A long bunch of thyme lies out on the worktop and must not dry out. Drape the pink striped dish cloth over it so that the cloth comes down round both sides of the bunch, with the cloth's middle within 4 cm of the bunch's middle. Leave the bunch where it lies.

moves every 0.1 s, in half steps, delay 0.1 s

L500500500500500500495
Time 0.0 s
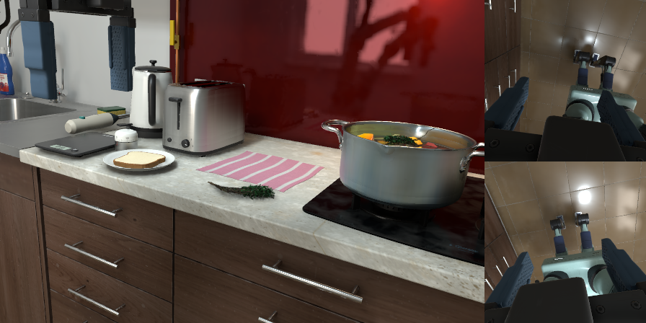C516 R437527305500600500450500414094e372504298 L460518368500600500450500413094e405498400

L505504513500498497500
L512512534497496494493
L523522566495492490500
L534530592495490487493
L538534611495490485500
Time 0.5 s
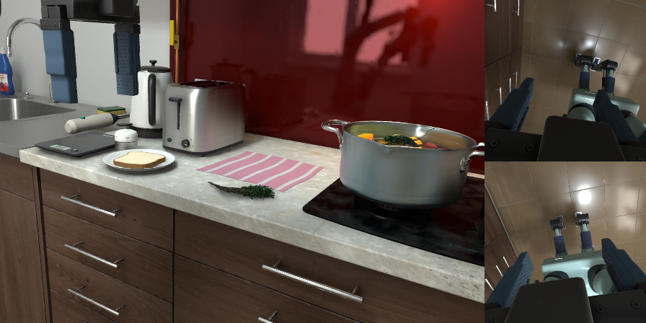C516 R437527305500600500450500414094e372504298 L462521374504600499452500412075e401497401

L541538619495490485494
L541538622495488485500
L541540622495488485493
L543538621497488483500
L543538621497488483493
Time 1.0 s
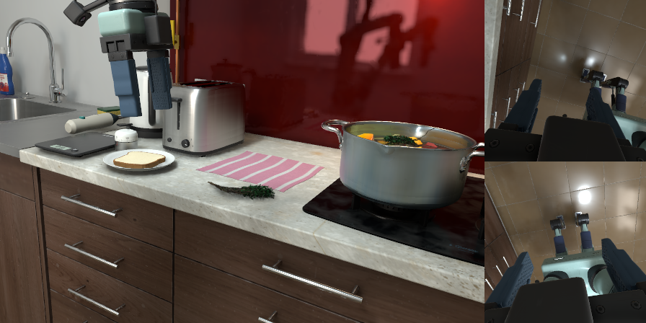C516 R437527305500600500450500414094e372504298 L471529400515599495460502408062e392496404

L544538622497488483500
L543540623497488486493
L543540623497490486500
L541538622495490485494
L543538621495490485500
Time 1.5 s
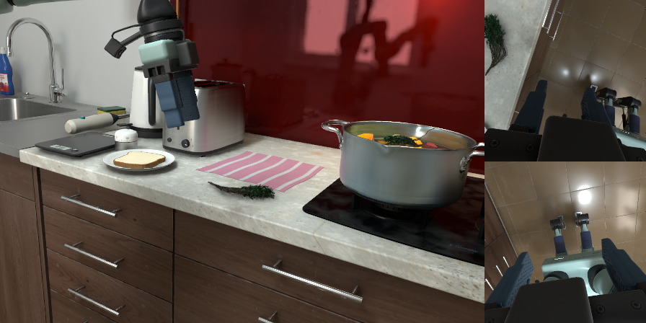C516 R437527305500600500450500414094e372504298 L481538429528596494469503405042e396497407

L543540621497488483496
L544542622497488483500
L546544620497488483500
L546546618495488485500
L547550616495488485500
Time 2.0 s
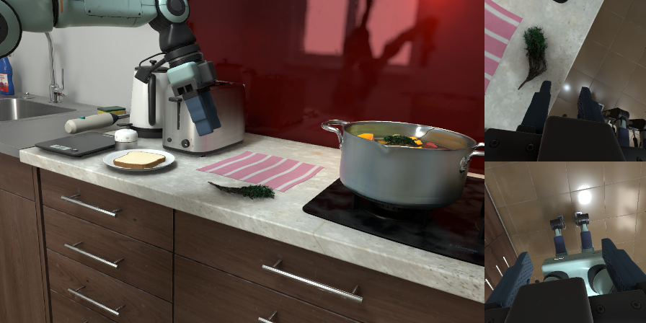C516 R437527305500600500450500414094e372504298 L490546453538592493476503403038e408502410

L547554613495488485500
L548560612495488485500
L548564606495488485500
L551566601495490485500
L545562584495490485500
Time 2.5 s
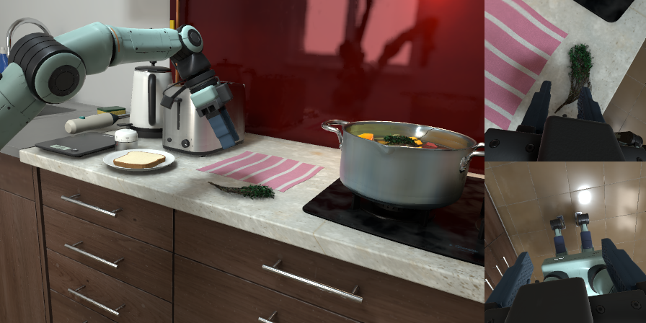C516 R437527305500600500450500414094e372504298 L501560479549587494486501401038e428520424

L537552566497490486500
L525534540497492489500
L515516519
hold
hold
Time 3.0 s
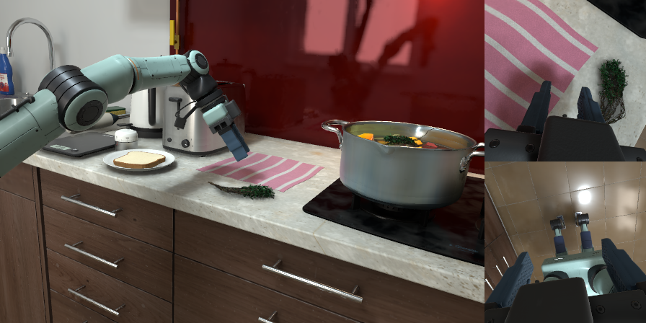C516 R437527305500600500450500414094e372504298 L506568489555583494490500400038e431530431

L500500500
hold
L504508504
L512518514500498500500
L520534522
L525548529500496500500
L523556528
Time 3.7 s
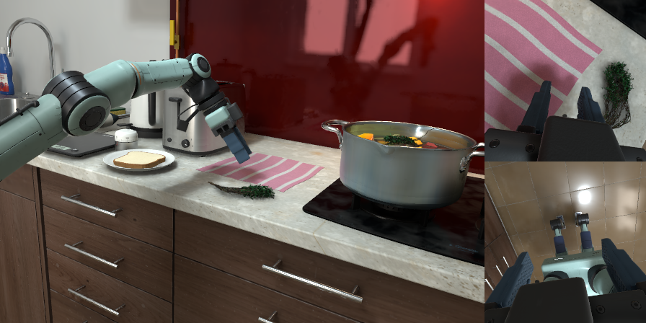C516 R437527305500600500450500414094e372504298 L508570490556583495491500400038e432533434

L518554522500496500500
L510544512
L506530506
L501518501501498499500
L500510500
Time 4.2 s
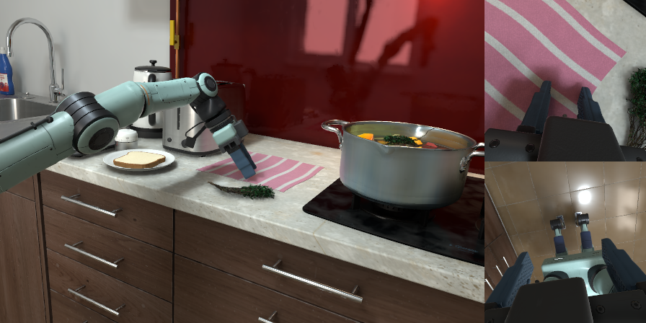C516 R437527305500600500450500414094e372504298 L511580495556583496493500400038e433542438

hold
hold
L500508500499500501462
hold
hold
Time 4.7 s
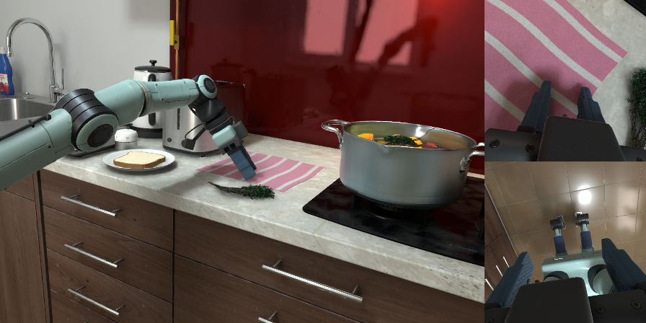C516 R437527305500600500450500414094e372504298 L511581494557582497494500400029e434540437

L500508503
hold
hold
L500504503501500501500
L499488501507498504500
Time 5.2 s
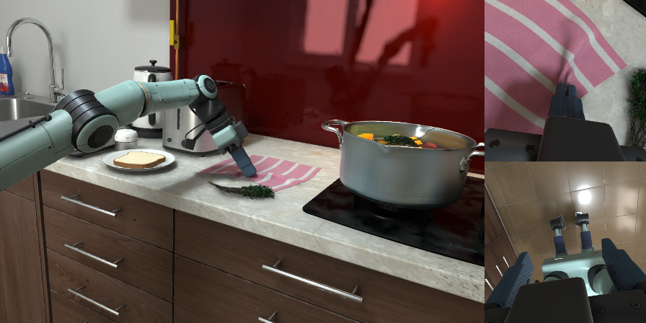C516 R437527304500600500450500414094e372504298 L512581494557582496494500400002e434541437

L500464500514496505500
L501430493521494507500
L501404484526492505500
L502392472528492505500
L503392462530490506500
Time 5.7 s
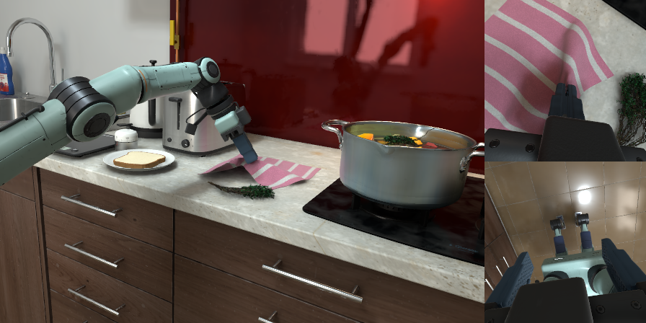C516 R437527305500600500450500414094e372504298 L512569493553584509497512401002e434534432

L504408455527492506500
L505428457524492506500
L502460472
L501482487
L499498499503500500500
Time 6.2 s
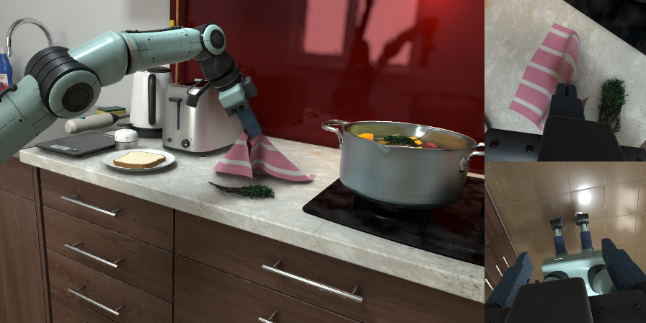C516 R437527305500600500450500414094e372504298 L512552485549583526502529404002e432522418

L500500500
hold
hold
hold
hold
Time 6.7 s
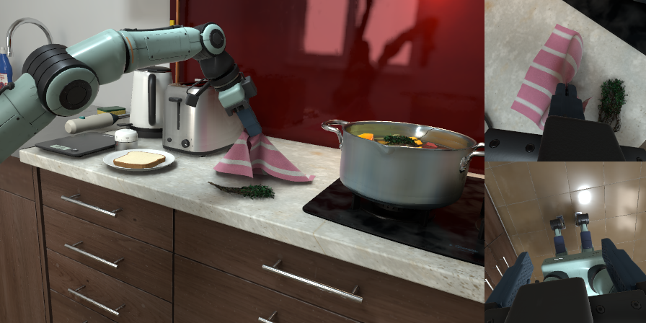C516 R437527305500600500450500414094e372504298 L512552485549583527502530405002e432521417

hold
hold
hold
hold
hold
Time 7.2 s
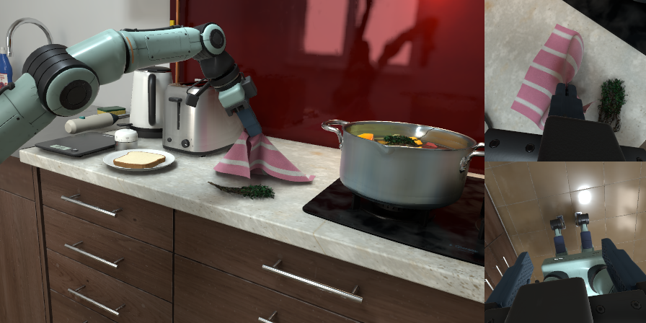C516 R437527305500600500450500414094e372504298 L512552485549583527502530405002e432521417

hold
L494500478499500504500
L489500454495500509500
L481500421493500513500
L473506406492498514500
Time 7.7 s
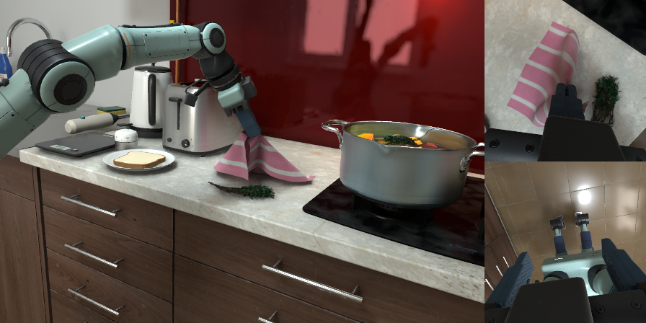C516 R437527305500600500450500414094e372504298 L511552480547584525501528404002e431519415

L466516396492500517500
L459528401492500517500
L455546408491500516500
L455564419491500516500
L459582430491500516500
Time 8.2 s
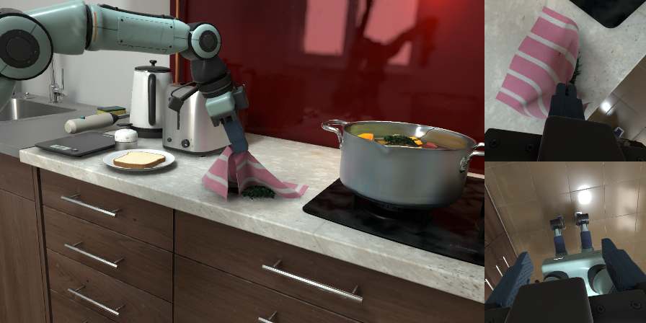C516 R437527305500600500450500414094e372504298 L503558459537591520498522403002e420507407

L463590440492500517500
L470586453492500514500
L476576464492500514500
L482558475493500513500
L487542482495500511500
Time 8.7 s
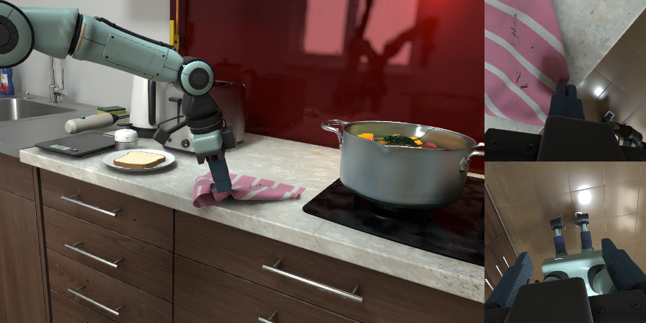C516 R437527305500600500450500414094e372504298 L496576448527595514496516401002e415504407

L493524490
L496510496497500503500
hold
hold
hold
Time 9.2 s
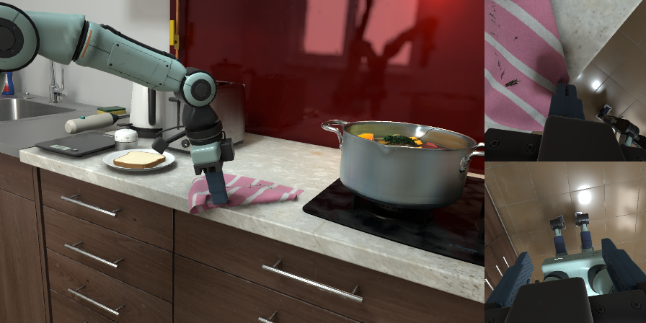C516 R437527305500600500450500414094e372504298 L495580446523597512495514401002e417505407

L500500500500500500534
hold
hold
hold
L501496499
L498476496
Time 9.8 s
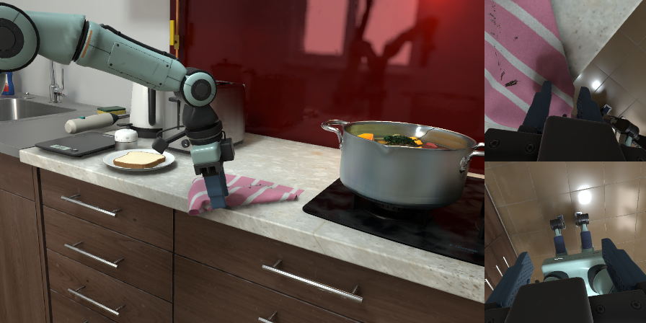C516 R437527305500600500450500414094e372504298 L495580446523597512495514401036e417505407

L497452492500500500540
L488420481500500500540
L479398467500500500540
L467390447500500500528
L459398433
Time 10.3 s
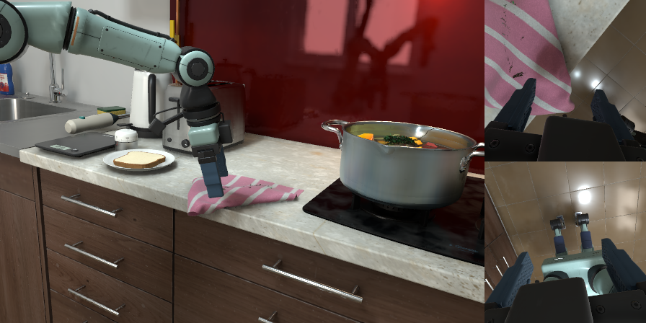C516 R437527305500600500450500414094e372504298 L494568443523597512495514401076e411503408

L459420433
L464442442
L478468462
hold
hold
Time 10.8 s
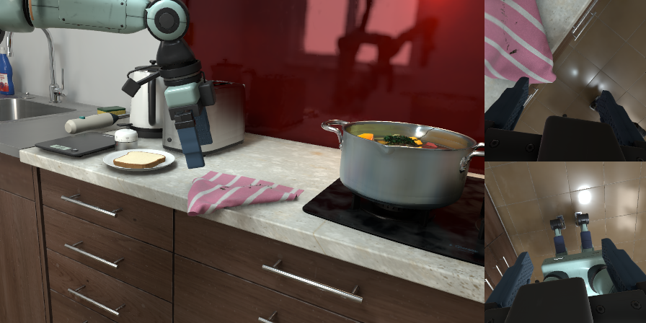C516 R437527305500600500450500414094e372504298 L486551431523596513496514401094e398500413

hold
hold
L500500500
hold
hold
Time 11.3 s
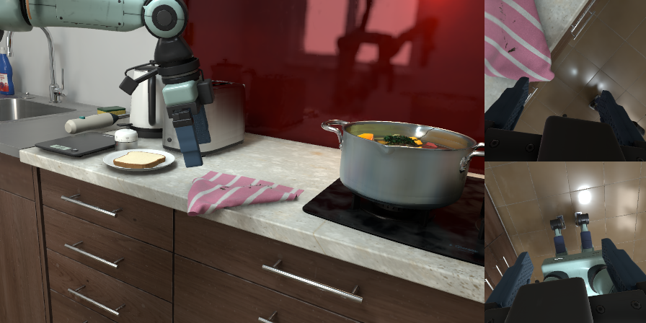C516 R437527305500600500450500414094e372504298 L486551430523597512495514401094e398500413

hold
hold
hold
hold
hold
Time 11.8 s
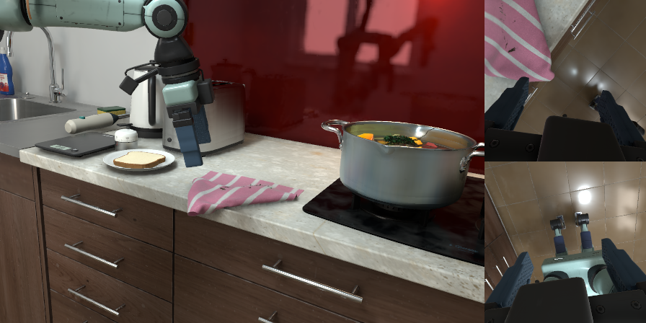C516 R437527305500600500450500414094e372504298 L486551430523597512495514401094e398500413

done
